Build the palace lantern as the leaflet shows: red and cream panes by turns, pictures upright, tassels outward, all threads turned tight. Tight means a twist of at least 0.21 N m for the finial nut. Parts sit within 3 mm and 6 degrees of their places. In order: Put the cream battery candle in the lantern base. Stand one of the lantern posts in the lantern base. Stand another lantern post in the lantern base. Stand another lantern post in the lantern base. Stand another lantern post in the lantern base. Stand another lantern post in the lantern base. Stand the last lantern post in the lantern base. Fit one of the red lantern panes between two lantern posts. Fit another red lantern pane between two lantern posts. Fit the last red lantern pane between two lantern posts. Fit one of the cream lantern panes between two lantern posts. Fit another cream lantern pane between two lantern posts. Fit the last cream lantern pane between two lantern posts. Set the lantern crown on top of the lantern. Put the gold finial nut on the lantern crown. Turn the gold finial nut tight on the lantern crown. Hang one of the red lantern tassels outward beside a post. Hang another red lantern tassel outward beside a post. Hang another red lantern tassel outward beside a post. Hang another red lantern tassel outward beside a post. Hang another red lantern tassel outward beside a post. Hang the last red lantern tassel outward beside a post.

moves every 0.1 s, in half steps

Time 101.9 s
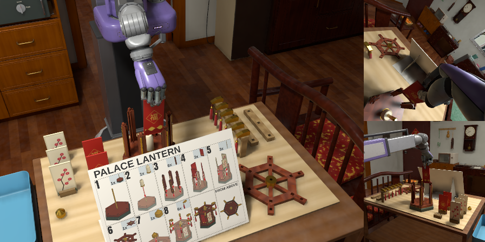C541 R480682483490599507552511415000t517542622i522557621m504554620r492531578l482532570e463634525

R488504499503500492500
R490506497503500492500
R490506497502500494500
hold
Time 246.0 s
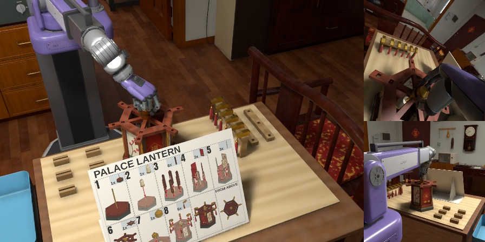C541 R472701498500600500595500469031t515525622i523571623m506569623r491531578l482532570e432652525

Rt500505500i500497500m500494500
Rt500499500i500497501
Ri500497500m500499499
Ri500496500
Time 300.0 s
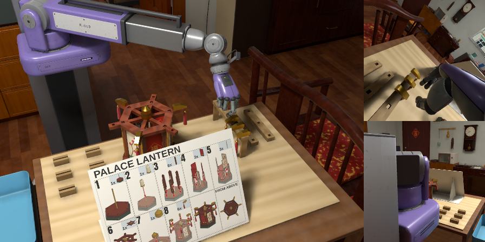C541 R542716516492600503541506409027t515527622i524568623m507568623r491531578l482532570e507663546

R530546534
R513544517
R500538504
R498530500
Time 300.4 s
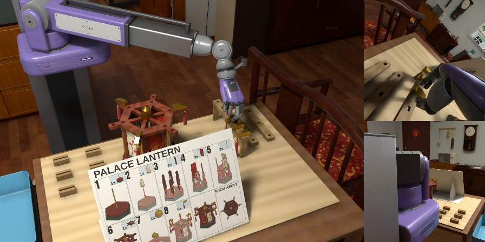C541 R546725520492600503538506408027t515527622i524568623m507568623r491531578l482532570e512671550

R498516498
R498506500
hold
hold
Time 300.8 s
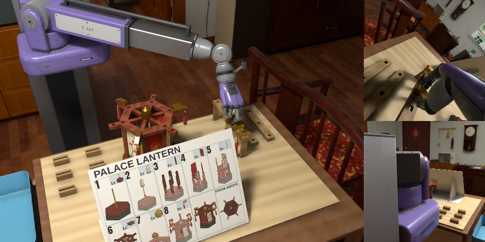C541 R546728520492600503538506408027t515527622i524568623m507568623r491531578l482532570e511674550

Rt501508500i497496500m498496501
Rt501512500i498490498m498491497
Rt501512500m498490497
Ri500490498m499490496
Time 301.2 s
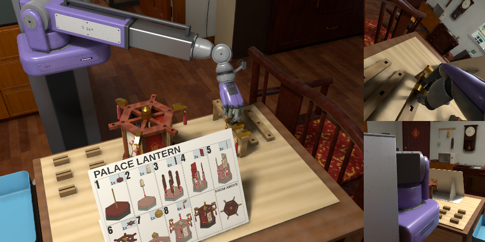C541 R546728520492600503538506408011t516535623i522561622m505561621r491531578l482532570e511673550

Rt501508498i499490497m500491495
Rt501514496m500491496
Rt501517494i499491497m500491495
Rt501520493m500491495
R498498500500502500500
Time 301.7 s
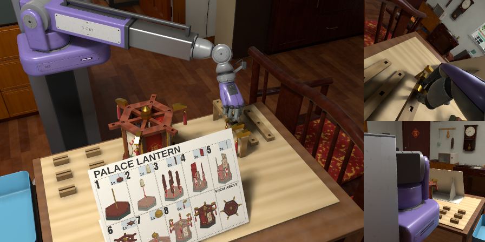C541 R546728520492600503538506408009t516535624i522559622m504558620r491531578l482532570e511673550

Rt500520493
hold
hold
R496480500
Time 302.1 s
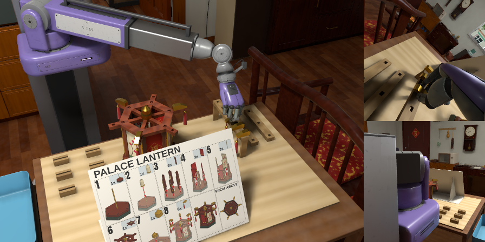C541 R546728520492600503537506407009t515535624i522559622m503559620r491531578l482532570e512673550

R496464500
R494450500500500502500
R494442500
R490424499500500504500
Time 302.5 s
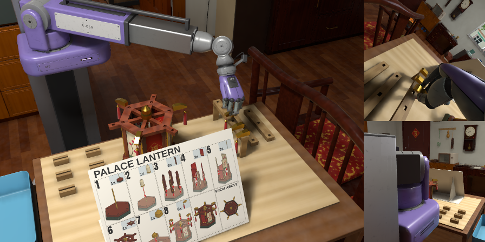C541 R545721520492600503537506407009t515535624i522559622m503558619r491531578l482532570e511666550

R488408499
R496398500
R506402500500500498500
R508426501500500496500
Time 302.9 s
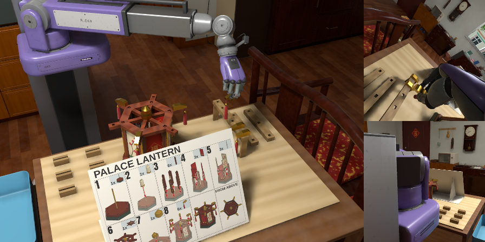C541 R545700520491600503537506407009t515535624i522559622m503558619r491531578l482532570e511649550

R504450502
R502474500
hold
R498498500
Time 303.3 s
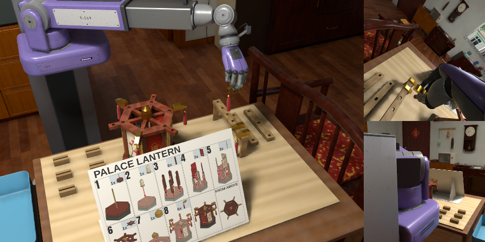C541 R546693520492600503537506407009t515535624i522559622m503558619r491531578l482532570e512644550

hold
hold
B498504500
B495512500
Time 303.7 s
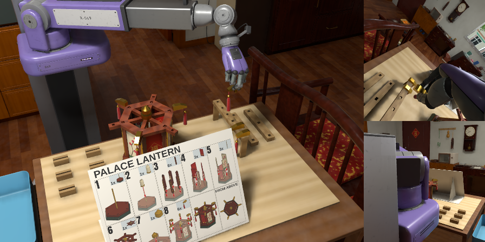C541 R546693521492600503537506407009t515535624i522559622m503558619r491531578l482532570e512644551

B491522500
B487530500
B484537500
B481543500
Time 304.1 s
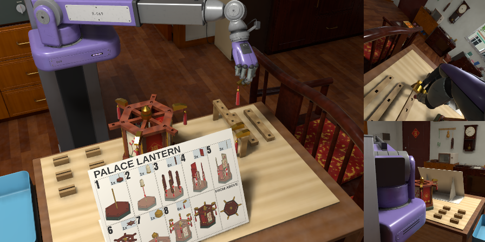C541 R557694531492600503537506407009t515535624i522559622m503558619r491531578l482532570e521644559

B479548500
B478551501
B477553501
B477554500
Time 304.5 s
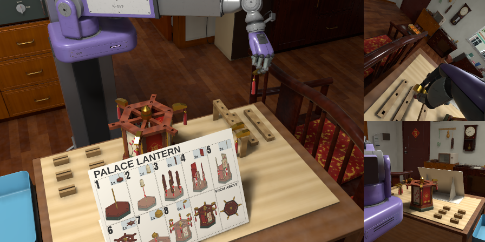C541 R571694546492600503538506407009t515535624i522559622m503558619r491531578l482532570e537644576

B478552500
B479549500
B481543500
B484538500
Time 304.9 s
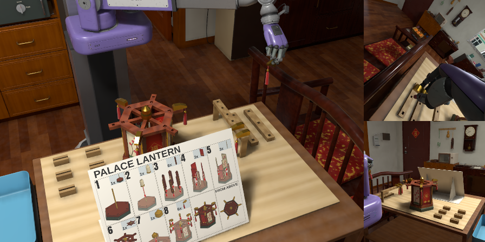C541 R588694563492600503537506407009t515535624i522559622m503558619r491531578l482532570e552644591

B487531501
B490522501
B494513500
hold
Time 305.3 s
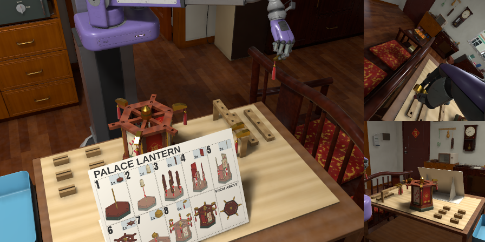C541 R594693570492600503538506407009t515535624i522559622m503558619r491531578l482532570e560644599

hold
hold
hold
R485498489500490502500
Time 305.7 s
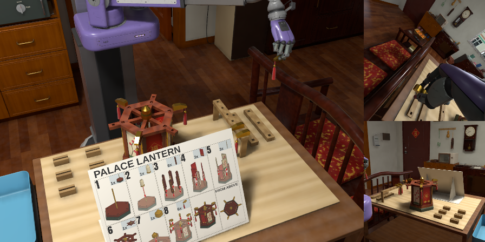C541 R594694569492600503538506408009t515535624i522559622m503558619r491531578l482532570e560644599

R466500471500476504500
R442500449497456508500
R427500436497442512500
R413500425493432514500
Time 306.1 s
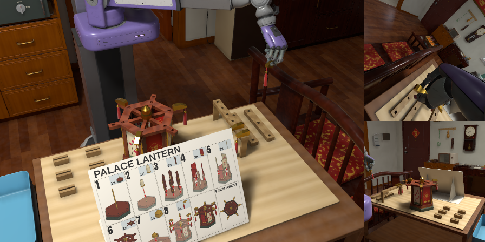C541 R582694558485599498566508425009t515535624i522559622m503558619r491531578l482532570e547644589

R410500423491428513500
R404500420489426513500
R404500422487428513500
R402502422485428511500
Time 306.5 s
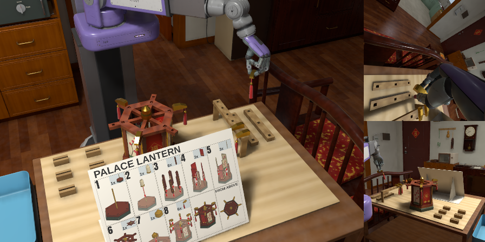C541 R565694543481597483591511461009t515535624i522559622m503558619r491531578l482532570e526645573

R402502422485428509500
R400502420483428507500
R402502420482428505500
R402506420482426503500
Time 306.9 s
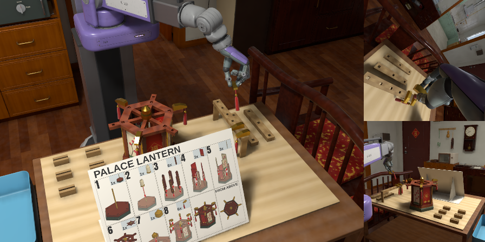C541 R543695524493592462598514516009t515535624i522559622m503558619r491531578l482532570e505646556

R400508418482426501500
R398508416486430501500
R398508412492436503500
R401504408505448512500
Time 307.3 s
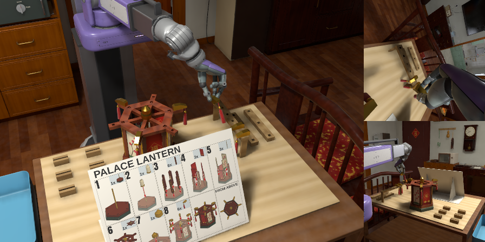C541 R524697507513589456580517558009t515535624i522559622m503558619r491531578l482532570e486648535

R403500406515462519500
R407494409522474528500
R410490413524482532500
R422490424522488530500
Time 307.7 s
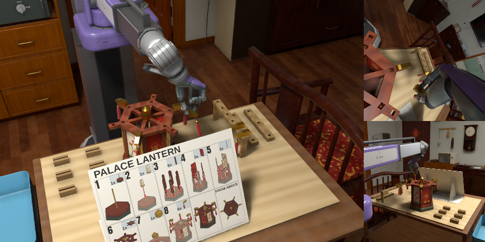C541 R505696489504596472564519574009t515535624i522559622m503558619r491531578l482532570e478645506

R436492439518492527500
R451496456512496523500
R464502467509498519500
R477512482
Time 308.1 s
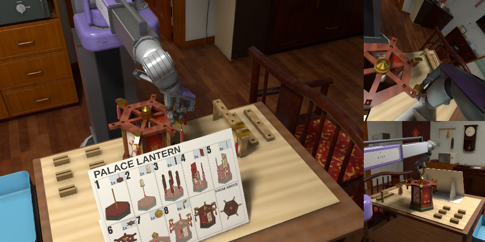C541 R496696481493598480559521578009t515535624i522559622m503558619r491531578l482532570e477643491

R490520493
R498514502500500502500
hold
hold
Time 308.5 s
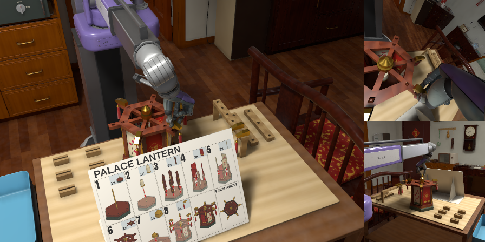C541 R495699480491598480559521578009t515535624i522559622m503558619r491531578l482532570e477646489

R498498502
hold
R498498504
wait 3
R498500502502500500500
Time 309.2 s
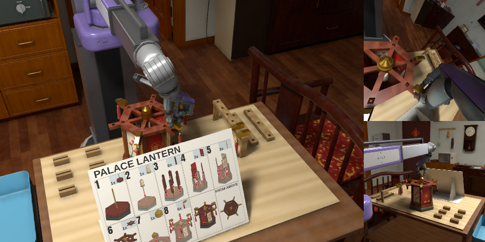C541 R495699480491598480559521578009t515535624i522559622m503558619r491531578l482532570e477646489

R496502504
R494506506502502500500
R494508504
R496510502
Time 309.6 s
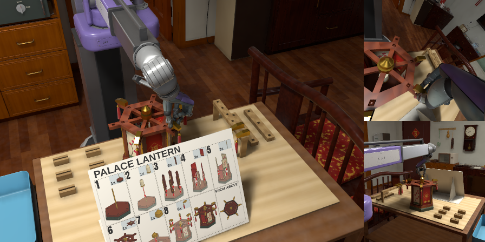C541 R494701480490598482559521578009t515535624i522559622m503558619r491531578l482532570e477647489

R498510502
R498510502
R498508502
R498506502
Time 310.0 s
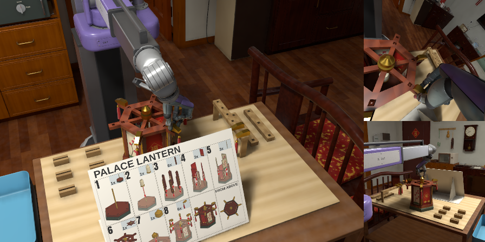C541 R494703480490598482559521578009t515535624i522559622m503558619r491531578l482532570e476649489

R498504502
R498502502
R498500502
hold
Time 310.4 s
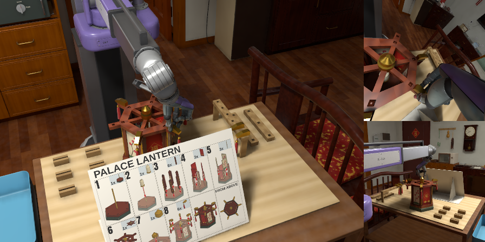C541 R494704480490598482559521578009t515535624i522559622m503558619r491531578l482532570e476650489

hold
Rt499504498i500494498m501494497
R498496502t500501500i500499500m500499500
Rt500500499i500501500m500501500
R498496502t500501499
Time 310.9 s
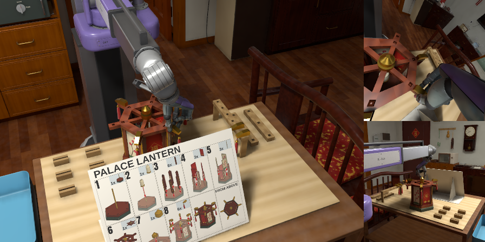C541 R494704480490598482559521578012t515533624i522560622m503558620r491531578l482532570e476650489

Ri500502500m500502500
R498494502t500499500
R498480502t500497500i500504500m499504500
R498466502t500493499i500508500m500509501
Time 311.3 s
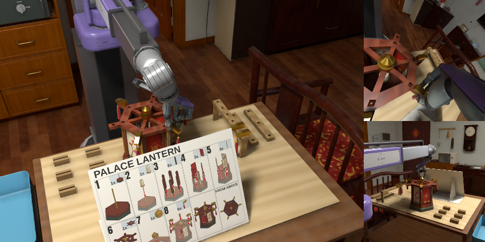C541 R494703480490598482559521578014t515532624i522562622m503561620r491531578l482532570e476649489

R502464504498500498500t500493499i501509501m501510503
R509472511495502492500t500496499m502508503
R526484524486512479500i501502501m503504502
R543496537474522468500i501499500m502501500
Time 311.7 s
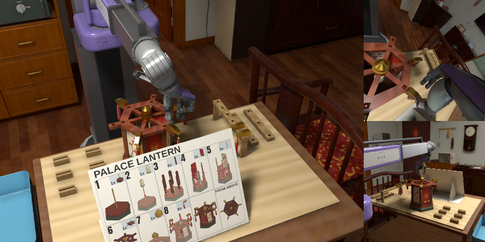C541 R497697482496597477563520575030t515526622i523571623m505571623r491531578l482532570e475644494

R558506551467540463500t500501500i501498500m501499500
R570512555467560463500i501498500
R575518548478578472500m500498500
R577524536493592481500i500499500m500498500
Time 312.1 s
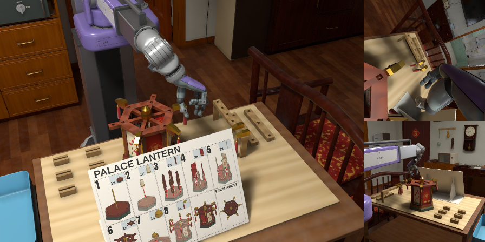C541 R509699490505591459586517548028t515527622i524569623m506570623r491531578l482532570e475650521

R580530528505598488500
R584534528511598489500
R586534533515596489500
R583536536517592487500
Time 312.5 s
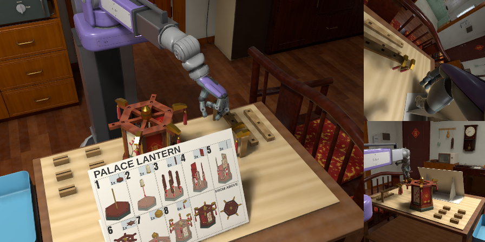C541 R527707497483594470596509474026t515527622i524568623m506569622r491531578l482532570e493656537

R581534538517592483500
R577534540517590481500
R565532537515580481500
R552526532511568481500
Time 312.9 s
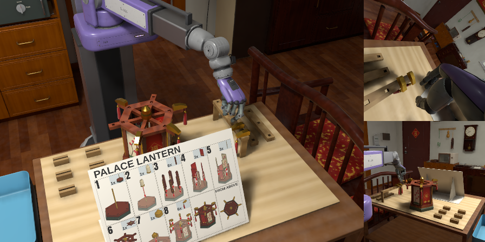C541 R543714506483598494564507423026t515527622i524568623m506569622r491531578l482532570e513662546

R538522527509554483500
R528520522507540486500
R515520513503524492500
R506518506500510496500
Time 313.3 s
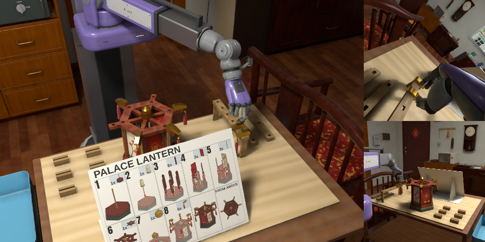C541 R550719511492600503539506408026t515527622i524568623m506569622r491531578l482532570e521666550

R500512502
hold
R498498502500500500500
hold
R498500500
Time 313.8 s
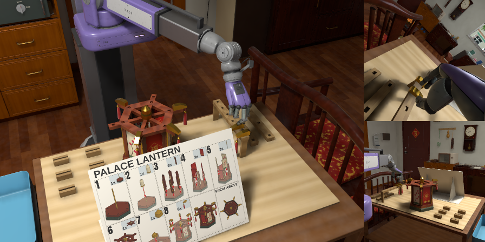C541 R550721511492600503537506407026t515527622i524568623m506569622r491531578l482532570e521667550

R498512500500502500500
R498526502
R498532502500502500500
R496528500500502500500
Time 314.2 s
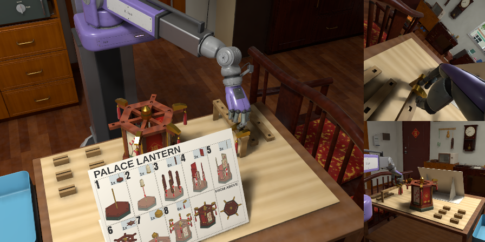C541 R550726511492600503536506407026t515527622i524568623m506569622r491531578l482532570e522671550

R496516500
hold
R498498502
hold
Rt501508500i497496500m498496501
Rt501512500i498490498m498492498
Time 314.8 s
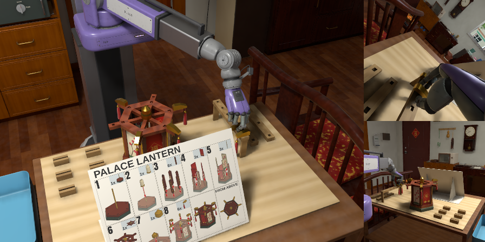C541 R550728511492600503536506407026t515527622i524568623m506569622r491531578l482532570e522673550

Rt501512500m499490497
Ri500490497m500490496
Rt500507498i499490497m500491496
Rt501511497m500491496
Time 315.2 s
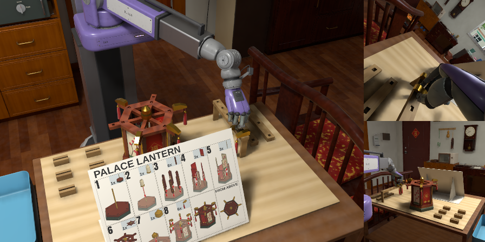C541 R550728511492600503536506407010t516535624i522560622m504560621r491531578l482532570e522673550

Rt500512496i499491497m500491496
Rt500514495
Rt500515495i500491497m501491496
Rt500517494
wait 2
R498476502
R496458502
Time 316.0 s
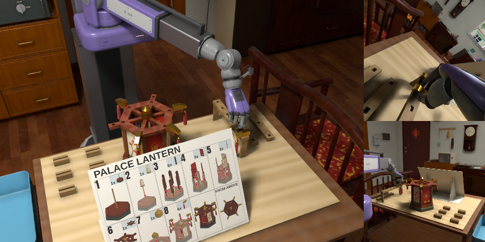C541 R550727511492600503536506407009t516535624i523560621m504559621r491531578l482532570e522672550

R492452499498500502500
R482456497496500506500
R460448493487500515500
R436438491478500524500
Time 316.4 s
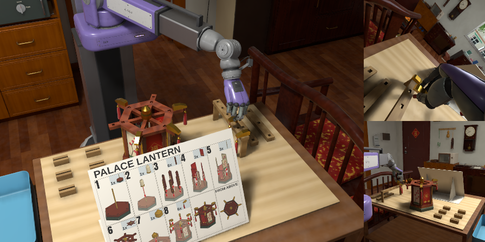C541 R546717510487599499536504407009t516535624i523560621m504559621r491531578l482532570e520665552

R417424490471500532500
R405420489471500536500
R399416486471502538500
R397420484475504540500
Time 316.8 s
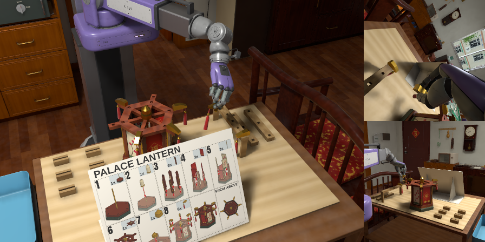C541 R527701507465592480536494407009t516535624i523560621m504559621r491531578l482532570e513656558

R393424482479506541500
R387432477485504537500
R382444469492502531500
R379462459500500522500
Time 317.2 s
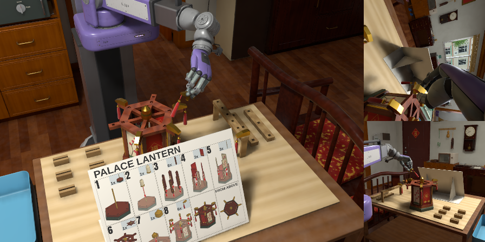C541 R504687501443578472536492407009t516535624i523560621m504559621r491531578l482532570e502650558

R376482448509496511500
R372498442518492499500
R370512444523492488500
R370518448526494478500
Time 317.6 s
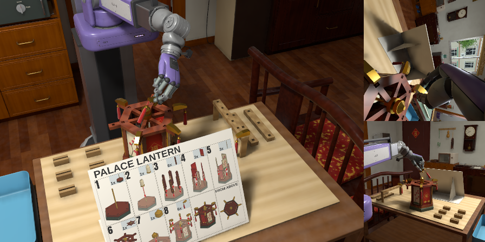C541 R482686492442578477539502408009t516535624i523560621m504559621r491531578l482532570e480646547

R367520458531498466500
R368522468535502459500
R385522483535508457500
R408522497535512459500
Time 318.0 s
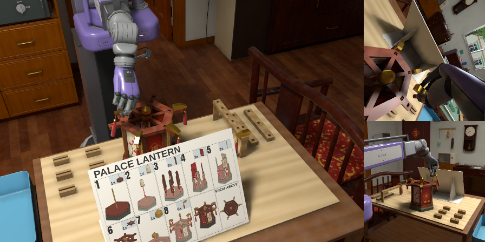C541 R456691484464593496542513410009t516535624i523560621m504559621r491531578l482532570e449643532

R435520509531512464500
R455518513524510472500
R475522510513508483500
R490524503
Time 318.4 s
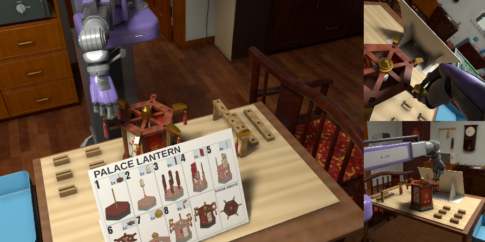C541 R444696487488598518539521410009t516535624i523560621m504559621r491531578l482532570e433644526

R498518502
hold
hold
hold
R500500502
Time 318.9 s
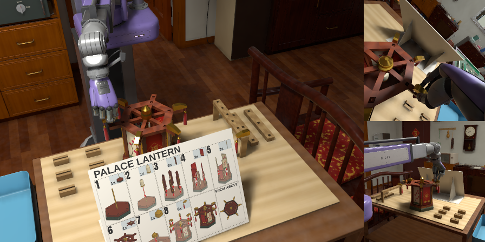C541 R444699487488598518538521410009t516535624i523560621m504559621r491531578l482532570e433646526

R502502502496502500500
R504504504494504502500
R504506504494506502500
R502506504496506502500
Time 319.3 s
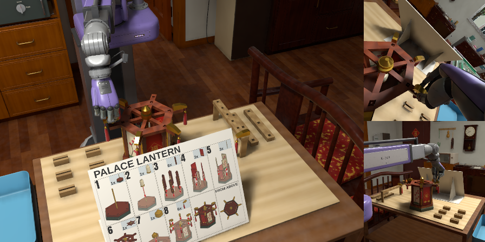C541 R445700487488598515536519408009t516535624i523560621m504559621r491531578l482532570e434648528

R502508502
R500510502498500500500
R498512500
R498510502
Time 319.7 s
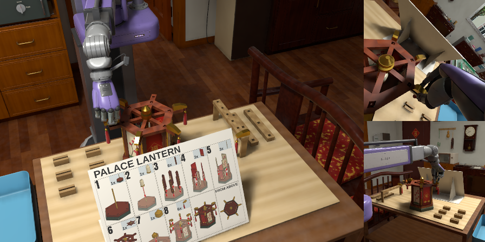C541 R445703487488598514535518408009t516535624i523560621m504559621r491531578l482532570e435650529

R500506502
R500506502
R498506500
R498504500
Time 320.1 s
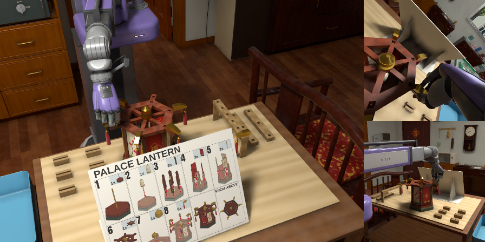C541 R445704487488598514535518408009t516535624i523560621m504559621r491531578l482532570e435651529

hold
hold
Rt498504498i499493498m500493497
R500496502t499501499i500498499m500498499
Rt500501500i500501500m500501500
